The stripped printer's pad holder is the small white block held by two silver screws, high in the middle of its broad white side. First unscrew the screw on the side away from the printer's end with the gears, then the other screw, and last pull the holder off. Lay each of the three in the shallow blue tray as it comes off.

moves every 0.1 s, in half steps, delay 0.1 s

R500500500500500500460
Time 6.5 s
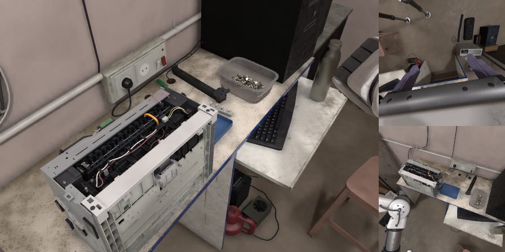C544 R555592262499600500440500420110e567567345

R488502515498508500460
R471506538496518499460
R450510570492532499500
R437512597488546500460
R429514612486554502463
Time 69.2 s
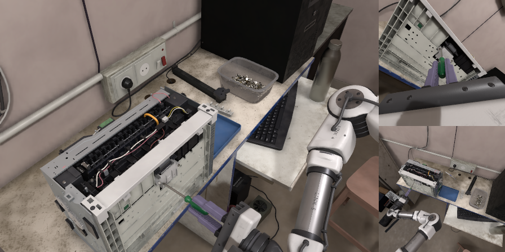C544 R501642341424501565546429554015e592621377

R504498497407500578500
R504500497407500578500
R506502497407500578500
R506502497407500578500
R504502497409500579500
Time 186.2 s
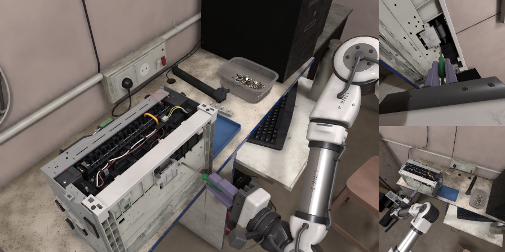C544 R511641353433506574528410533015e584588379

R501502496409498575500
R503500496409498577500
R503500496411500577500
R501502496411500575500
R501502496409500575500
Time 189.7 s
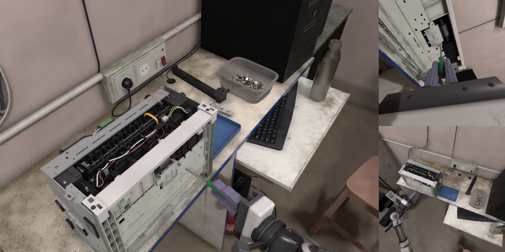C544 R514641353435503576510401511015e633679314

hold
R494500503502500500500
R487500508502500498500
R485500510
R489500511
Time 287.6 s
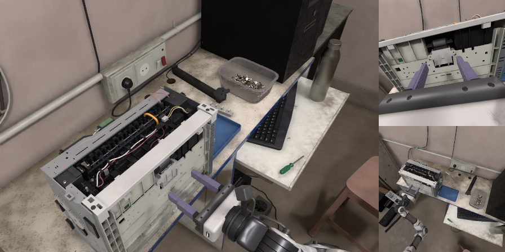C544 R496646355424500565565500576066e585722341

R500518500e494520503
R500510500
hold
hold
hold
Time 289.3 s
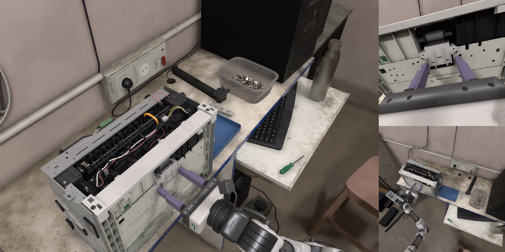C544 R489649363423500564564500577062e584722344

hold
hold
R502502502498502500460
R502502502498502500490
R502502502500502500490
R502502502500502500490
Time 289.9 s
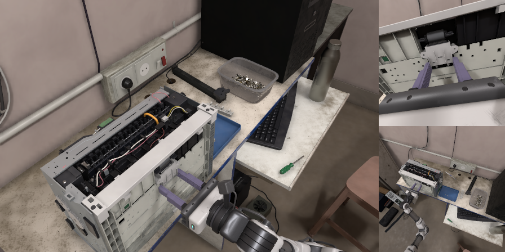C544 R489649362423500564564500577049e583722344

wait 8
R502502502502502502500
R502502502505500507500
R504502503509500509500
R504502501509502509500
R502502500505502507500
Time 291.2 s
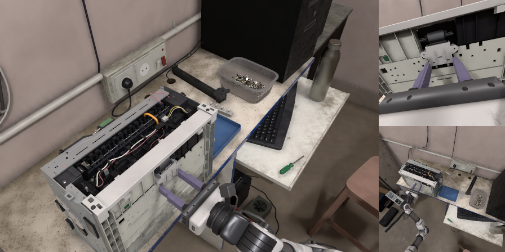C544 R489649362423492564564500577049e586725343

R500500502503500504500
R502500500502500502500
R506500499
hold
R503500496
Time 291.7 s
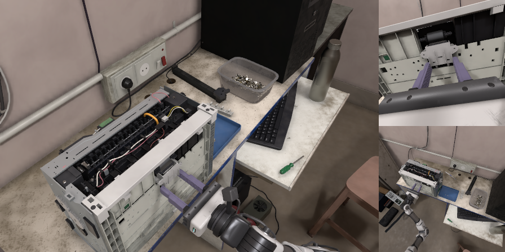C544 R490649362424490564564500577049e587726343

hold
hold
R507500495
R516500486
R529500476
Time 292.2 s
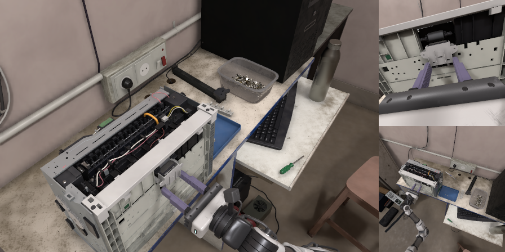C544 R491649361424490564564500576049e588727342

R541500467
R545500462
R543494463
R533468478499504506500
R527436494498510512500
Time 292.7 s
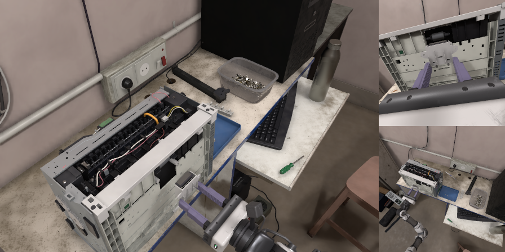C544 R502647352425489565565501576049e589729339

R531402506498516518500
R543380514493520521500
R554374521487524524500
R560378532480528526500
R568390547472530527500e427400502
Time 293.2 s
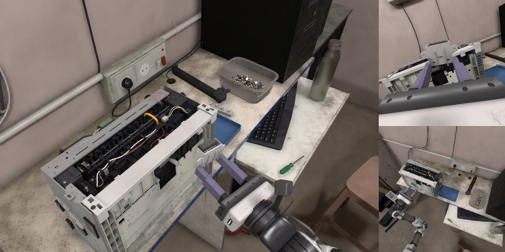C544 R514618356441483579576521561049e571709344

R574404564464530526500
R578426583453532522500e442396494
R578448599445534519500e442402466
R568480610438532514500e442412436
R557510617432530507500e449414431
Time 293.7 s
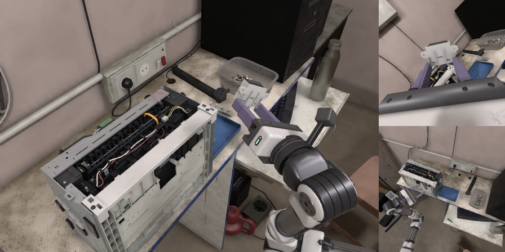C544 R533602379467513593581555521049e555683337

R545540619430526499500e460414438
R535560618430522493500e470408450
R522578610433518487500e479410457
R511588602436514483500
R502598593438506480500
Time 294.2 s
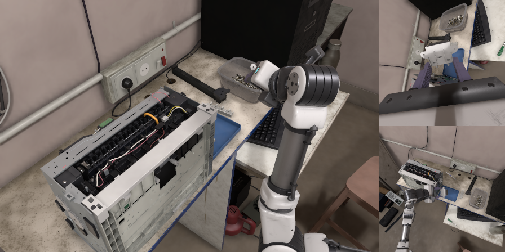C544 R541618408485569571584547472049e548660328

R500606591440502478500e505398493
R491610580443494476500e507380479
R477612564447486475500e520394513
R477612564453482476500e534432561
R471604553458476478500e541468586
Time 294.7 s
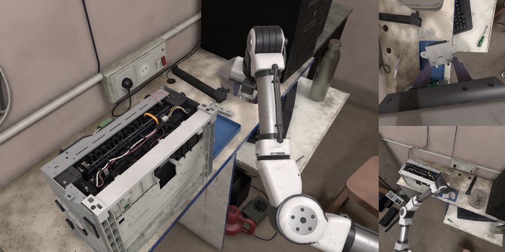C544 R538647427500596527592511463049e553637335

R468590540464472483500e544494597
R469582536469470488500e548506597
R468566528475466493500e553504588
R467552522482464498500
R465532518487462504500
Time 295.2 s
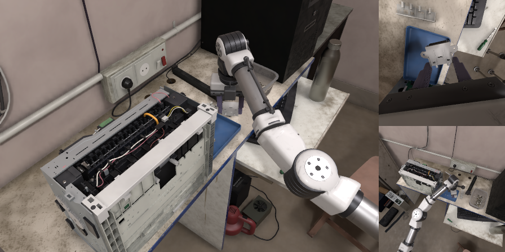C544 R529665434506600502599494490049e566636358

R468518514493464507500
R476504511497470508500
R483504506501480508500
R489528505501490506500
R492558501
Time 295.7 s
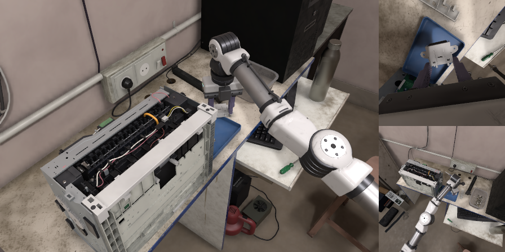C544 R523668436499600500599501513049e571636364

R499564504
R502548500
R502524500
R500510500
hold
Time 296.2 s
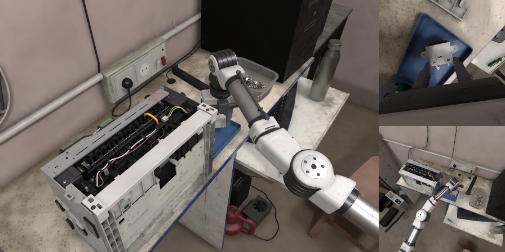C544 R523679436500600500599500513049e565643359

hold
R500510500
R500520500
R500516500
R500504500500498500500
hold
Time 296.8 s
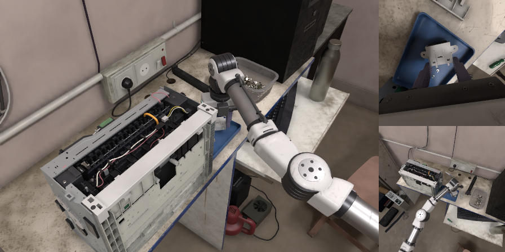C544 R523682436500600500599500513049e564645359

R500500500500500500500
hold
R500504500
R498506500
R498506500
hold
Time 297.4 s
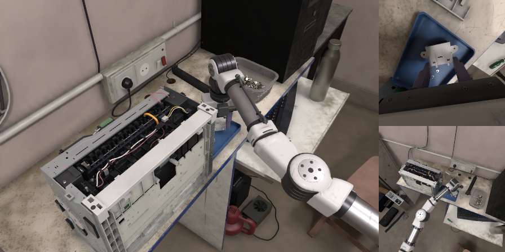C544 R523683436500600500599500514049e564645358

hold
hold
R500504500
R500508500
hold
hold
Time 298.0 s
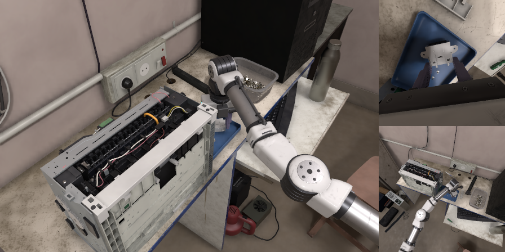C544 R523684436500600500599500514049e564646358

hold
hold
R500506500
R500508500
R500508500
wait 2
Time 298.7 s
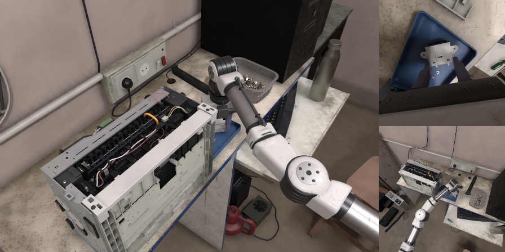C544 R523684436499600501599500513049e563647358

R500502500
R500500500498500500517
hold
R502500500
hold
hold
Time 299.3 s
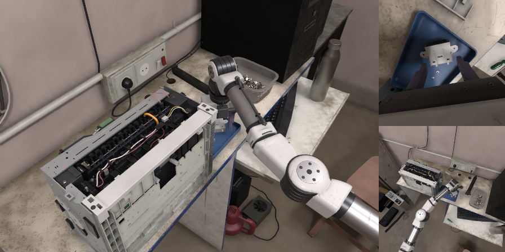C544 R523684436500600500599500513066e564646358

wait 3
R500480500
R500458500
R500432500
R502420500500502500469
R513434506497518504500
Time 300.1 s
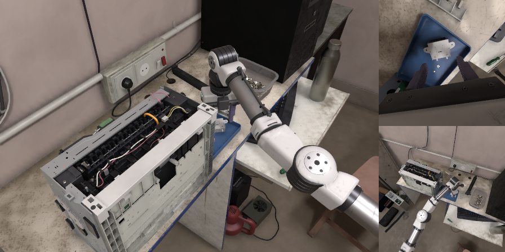C544 R523672437500600500599500513066e570639363

R525458511495536507500
R536470517490554511500
R546466520486568512500e522476513
R552466521484576512500e524476513
R554472519481578510500e524484513
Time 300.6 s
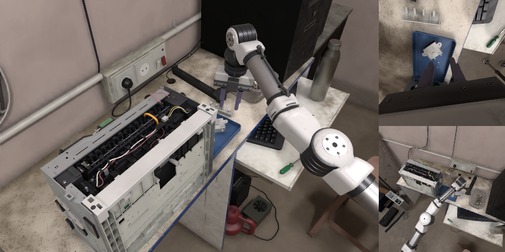C544 R533661441489599493593508463035e576632367

R554482515479576507500e518490517
R556486516477574505500e518490517
R555494513473574503500e522494515
R555500513471574502500e520492515
R555504511470574500500e521490511
